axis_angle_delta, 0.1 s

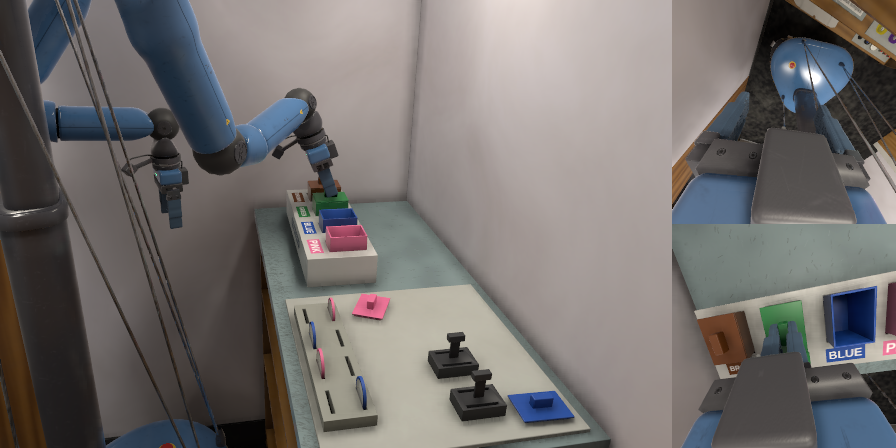R 528 77 125, 33 -9 -94, -27 -96 0, 13. L 165 209 64, 0 0 -100, 0 -100 0, 94. Base. Camera -62 -1143 617, 41 82 -40, 90 -44 2

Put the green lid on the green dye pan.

right position: -0.1 0.1 -0.1; rotation: -0.12 -0.99 0.07 0.3; gripper: 2.6
